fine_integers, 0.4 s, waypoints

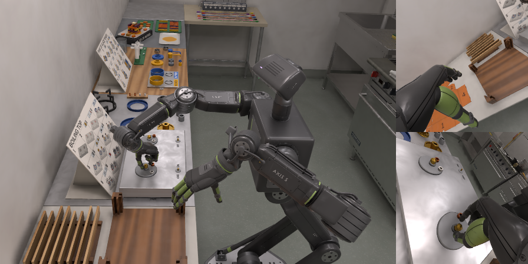R 510 -100 95, -1 -1 -100, -75 -67 1, 14, tips 15 26 125, 15 67 125, 6 44 71, -10 41 64, -22 40 56. L 333 375 353, 0 0 -100, -100 0 0, 96, tips 15 12 123, 21 -106 124, 4 -106 125, -13 -107 122, -28 -104 102. Base. Camera 410 1112 1060, -7 -83 -55, -100 5 5
51041,-9996,9501,28601,-12799,-76,1388,1512,2649,12455,1506,6682,12520,638,4391,7106,-997,4091,6414,-2186,3971,5635,33320,37493,35325,22196,-22196,2,9600,1501,1197,12309,2112,-10565,12424,400,-10619,12530,-1256,-10691,12154,-2816,-10436,10223,0,0,0

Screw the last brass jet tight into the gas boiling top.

51241,-10007,9301,31192,-3128,-146,1317,1585,2625,12438,1489,6643,12511,641,4382,7354,-997,3993,6603,-2133,3958,5810,33319,37473,35335,22203,-22194,-1,9600,1501,1197,12309,2112,-10565,12424,400,-10619,12530,-1256,-10691,12154,-2816,-10436,10223,6,14,1
